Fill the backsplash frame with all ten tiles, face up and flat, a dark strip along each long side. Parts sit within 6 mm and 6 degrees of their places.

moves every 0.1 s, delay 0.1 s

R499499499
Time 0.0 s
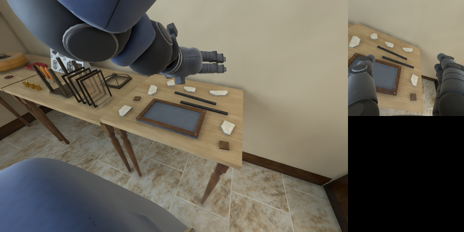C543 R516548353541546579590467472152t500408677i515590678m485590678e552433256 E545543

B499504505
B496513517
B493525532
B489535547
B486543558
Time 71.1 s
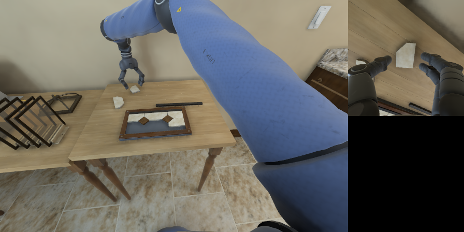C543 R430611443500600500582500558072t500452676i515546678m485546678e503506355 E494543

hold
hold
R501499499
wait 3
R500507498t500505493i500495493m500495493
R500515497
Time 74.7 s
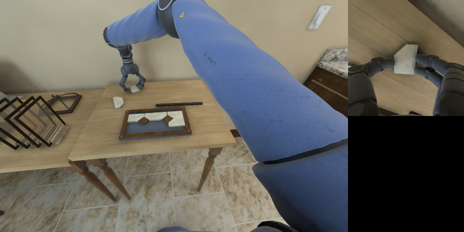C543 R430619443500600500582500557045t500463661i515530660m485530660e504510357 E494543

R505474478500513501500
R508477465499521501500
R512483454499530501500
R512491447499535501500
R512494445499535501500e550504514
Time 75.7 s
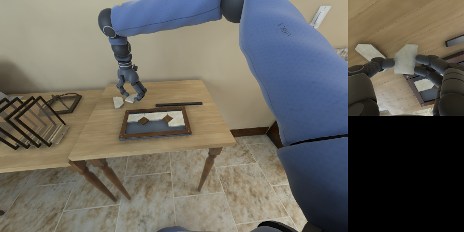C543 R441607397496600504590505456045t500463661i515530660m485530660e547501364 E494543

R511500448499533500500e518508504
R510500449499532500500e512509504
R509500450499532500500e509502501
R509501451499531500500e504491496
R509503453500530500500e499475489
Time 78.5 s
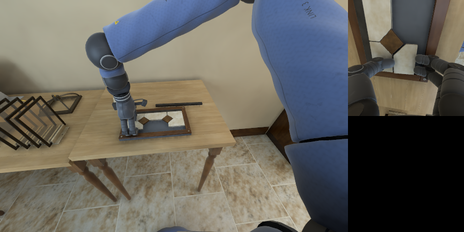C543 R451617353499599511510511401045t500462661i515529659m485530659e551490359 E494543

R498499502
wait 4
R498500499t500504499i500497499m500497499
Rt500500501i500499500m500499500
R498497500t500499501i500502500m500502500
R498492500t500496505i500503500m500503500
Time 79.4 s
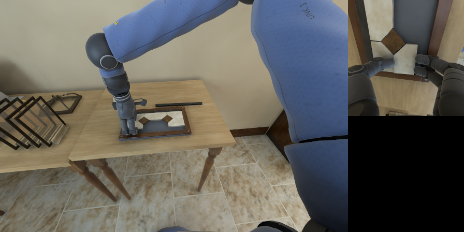C543 R450617354499599511510511401045t500462661i515530659m485530659e550490360 E494543

R497485502500502500500t500495507i500505502m500505502
R495479506500505500500t500492512i500512514m500512514
R487479517499512500500t500493511i500509516m500509516
R479484527498519500500t500497508e483499498
R471492539498526500500t500499503i500503506m500503506e470494494
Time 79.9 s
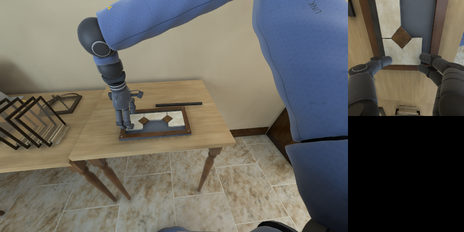C543 R446608360500599510497510401067t500453674i515542673m485542673e550487358 E494543

R466497547498531500500t500497502i500504504m500504504e462499495
R464498550498534501500t500499500e462514502
R465499551498534502500t500500499i500502501e463520504
R466500551498534502500t500502499e459513498
R466500549499533502500e457516497
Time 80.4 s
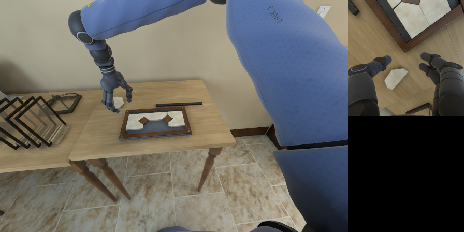C543 R428607386503600502440504420072t500452676i515546678m485546678e531490357 E494543

R469503544500530502500e462525501
R475508536501525502500
R483510525501517502500
R489510515501510501500
R495506506501505501500
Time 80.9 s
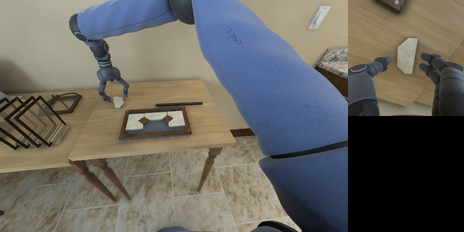C543 R415610406501600499411500455071t500452676i515546678m485546678e512501357 E494543

hold
hold
R500499499
hold
hold
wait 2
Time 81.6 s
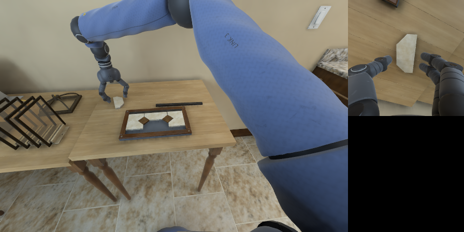C543 R414612407500600500409500458071t500453676i515546678m485546678e511503357 E494543

hold
R500498499
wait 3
R501507498t500505493i500495493m500495493
R502515497
R502516498500499500500t500504493i500496493m500496493
R501512498t500504493i500497493m500497493
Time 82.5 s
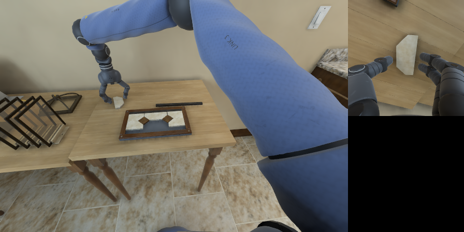C543 R414615407500600500409500458062t500457672i515541673m485542673e512505358 E494543

R500508498t500504494i500496493m500496493
R500504498t500503495i500496493m500496493
R500502498t500501496i500496493m500496493
Rt500501497i500496496m500496495
Rt500501497i500496498m500496497
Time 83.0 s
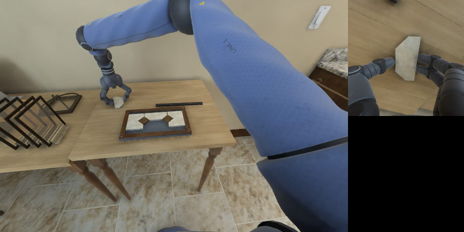C543 R414620407500600500410500457051t500462663i515535662m485536663e512508360 E494543

Rt500502497i500496499m500496499
Rt500503498i500495500m500495500
R500498499t500504499i500495500m500495500
Rt500500501i500499500m500499500
R500498499t500503500i500498499m500499499
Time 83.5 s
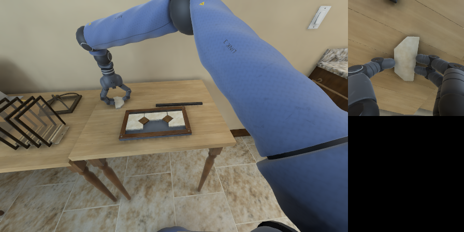C543 R414620407500600500410500457045t500463660i515531661m485531661e512508360 E494543

Rt500505499i500497498m500497498
R499498499t500507498i500495498m500495498
hold
R500498499t500507497i500494498
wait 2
R503488497501498499500
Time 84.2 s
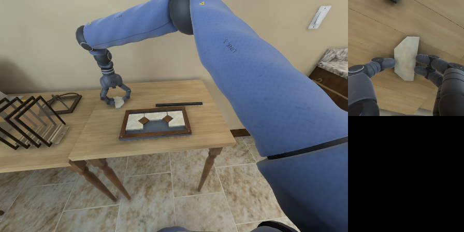C543 R414619407500600500410500457045t500464660i515531661m485531660e512508359 E494543

R507479493501496499500
R516474485500491500500e518477497
R527477477500485499500
R539482469501479499500
R546490462501474499500
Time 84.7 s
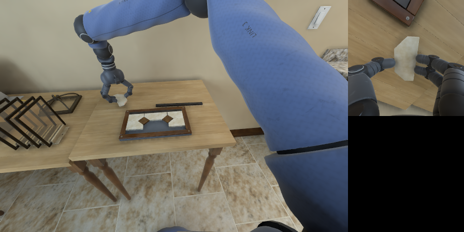C543 R424610399501600502419502441045t500464660i515531661m485531660e521497358 E494543

R550495460500472498500e549476497
R550497459500472498500e547478495
R549498458500472498500e548480494
R549499458500472499500e547482492
R550499459501472499500
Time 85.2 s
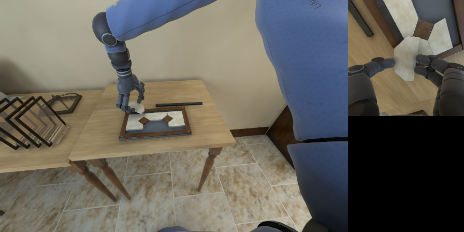C543 R451608377502600505460506408045t500464660i515531661m485531660e549483356 E494543

R549499460501472499500
R543502464500475499500
R535506470500480499500e531495494
R524509479500486499500
R514509486500491499500
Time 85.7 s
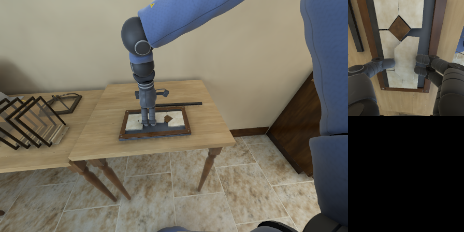C543 R474610359499600509505509400045t500464660i515531661m485531660e572476350 E494543

R506506493
hold
hold
hold
hold
R500501499
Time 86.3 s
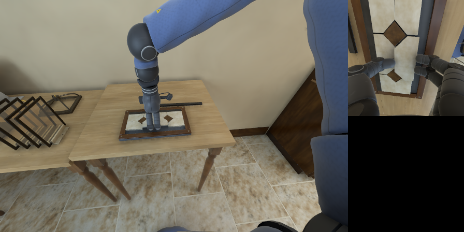C543 R477612357500600508510508401045t500464660i515531661m485531660e575477350 E494543

R500504499499500499500
R500505499
R499505499
R499505499
R500504500501500500500
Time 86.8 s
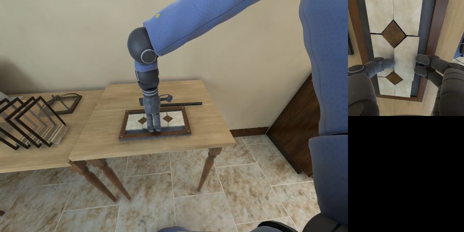C543 R477615357500600507510507401045t500464660i515531661m485531660e574478352 E494543

R500501501t500508496i500495498
R499500501
R499499500
hold
hold
hold
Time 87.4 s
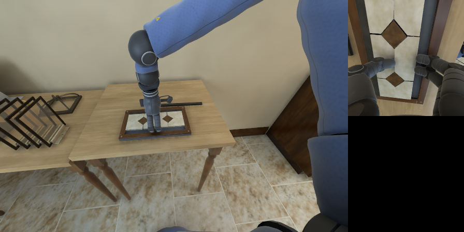C543 R477617357500600508510508401045t500464660i515531661m485531660e574480352 E494543

hold
R499499499t500504498i500497499m500497499
Rt500501500i500499500m500499500
R499496499t500499501i500502500m500502500
R500492500t500497505i500503500m500503500
R501484502t500495508i500509507m500508507
R504480506t500496507i500509509m500509509e510490491
R511481517499500500500t500496504e517493492
R519485529498501500500e524500495
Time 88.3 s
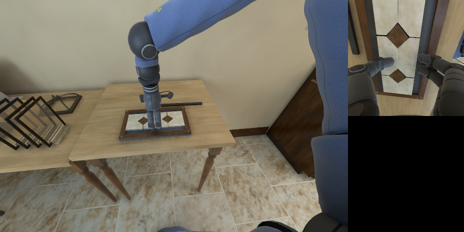C543 R478611359500600508510508401057t500459667i515539666m485538666e576476350 E494543

R528492541497502500500t500497501e529506498
R533498549497501500500t500499500e528510499
R535500552498501500500t500501499e525511500
R534499550498502500500t500503498e520510501
R530498544t500501500
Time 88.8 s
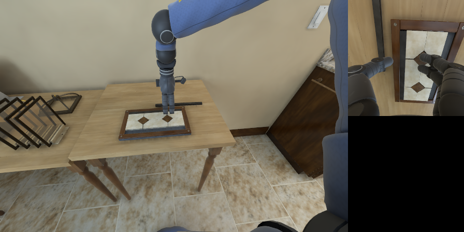C543 R493607382500600503508503400062t500457669i515541670m485542669e591478348 E494543

R525500536499501499500
R517504526t500499501
R510506515
R504504506
hold
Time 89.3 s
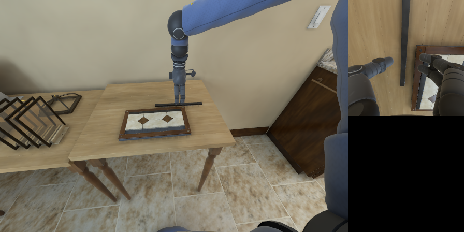C543 R506609400500600500507500400061t500458669i515541670m485542669e596482349 E494543

hold
R499499499500501500500
R499499499
R499499499500500500500
hold
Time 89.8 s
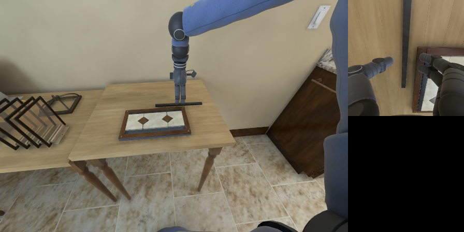C543 R506609401500600500506500400061t500458669i515541670m485542669e596483349 E494543

hold
hold
R499498499
R498498499
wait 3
R499502500499500500500t500505495i500491491m500491491
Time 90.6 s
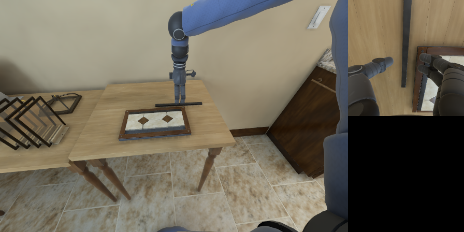C543 R506609401500600500506500400061t500458669i515541670m485542669e596483349 E494543

R500504500497499500500t500512490i500487490m500487491
R500506501495499500500m500488492
R500506501495500500500i500491497m500491497
R500506501495500499500m500494499
R500505501495499499500t500502500i500495500m500495500
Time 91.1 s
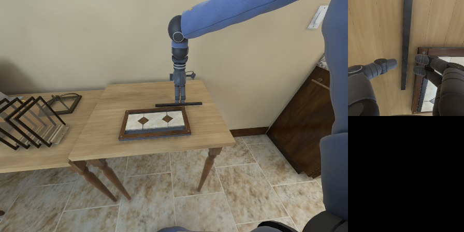C543 R506612402500600493507493400035t500470658i515527660m485527660e594486351 E494543

R499506500496499499500t500504500i500495500m500495500
R500505500497500500500t500507500i500495500m500495500e492505505
R500504500498500500500t500505500
R499503500498500500500t500504500
R499504499t500503500
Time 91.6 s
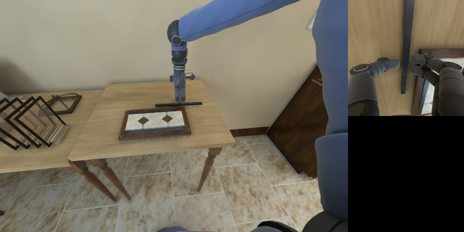C543 R506616402501599486508486401023t500476659i515521660m485521660e590488354 E494543

R500504499t500500499i500499499m500498499
R500504499t500502499i500497499m500497499
R499505499t500500499i500499500m500499500
R499505499t500502500i500498500m500499500
R499504500t500501501i500501501m500502501
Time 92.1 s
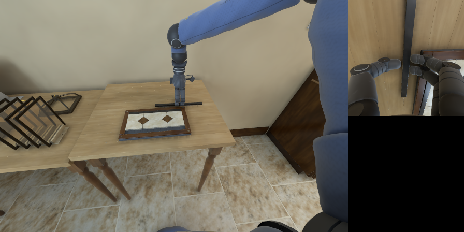C543 R506619402501599485507485401019t500478658i515519660m485518660e590490355 E494543

R499502502
R499500503
R499500505502500500500
R499501507503500500500i500501500e503509504
R499501508506500500500e508513504
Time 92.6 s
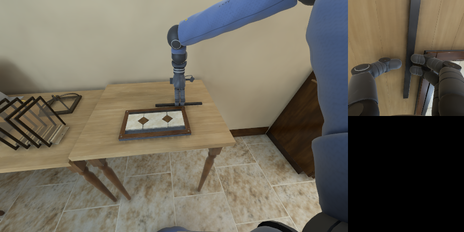C543 R506620404501599486507486401019t500478659i515520660m485521660e589491356 E494543

R499501508508500500500i500500501e511511502
R499501506509500501500
R498501505508500501500m500499501
R499501503505500500500i500499501
R499502500
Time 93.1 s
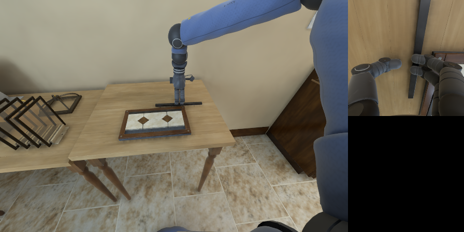C543 R506619409500600499507499400020t500478659i515521660m485521660e594493356 E494543

hold
Ri500499501m500499501
hold
Ri500499501
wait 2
R500497500t500492500i500508502m500508501
R502492500i500509502m500510501
R508489498i500508500m500509500
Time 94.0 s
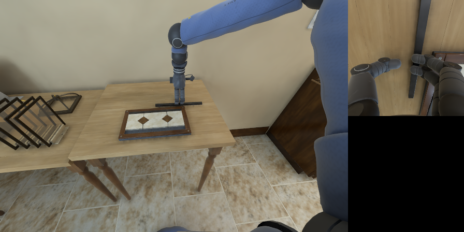C543 R506619408500600499507499400025t500475659i515523661m485523661e594493355 E494543

R515487496i500503499m500503500
R522490493
R526495491m500499499
R524501490e522501492
R519504491e517502494
